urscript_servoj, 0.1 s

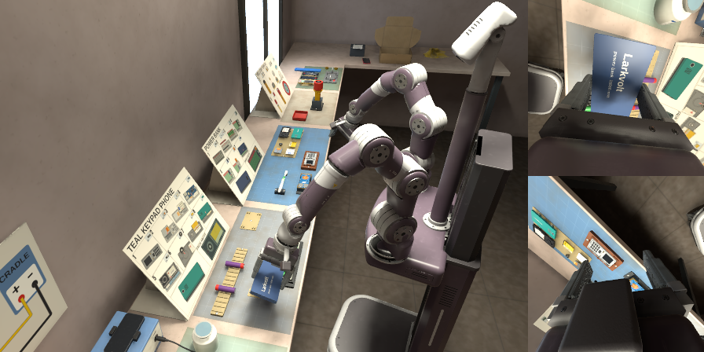R joints 29 -5 33 110 0 18 88, 401 -376 945, 35 -20 -91, -82 41 -40, 94. L joints 41 -2 35 110 -1 16 -115, 346 438 913, 26 24 -93, 92 22 32, 79. Torso joints 622. Base. Camera -9 1114 1795, 39 -73 -56, -89 -46 -2
servoj([0.5025, -0.0902, 0.5799, 1.9181, -0.0005, 0.3168, 1.5357]) # right
rq_move(0) # right
servoj([0.7135, -0.0353, 0.6156, 1.9205, -0.0218, 0.2774, -2.0016]) # left
rq_move(41) # left
set_torso([0.622])
set_base([0.000, 0.000, 0.0000])

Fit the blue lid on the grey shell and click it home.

servoj([0.5028, -0.0900, 0.5798, 1.9179, 0.0035, 0.3170, 1.5316]) # right
servoj([0.5729, -0.1000, 0.6215, 2.0076, 0.0052, 0.3050, -1.8945]) # left
rq_move(68) # left
set_base([0.000, 0.000, 0.0001])
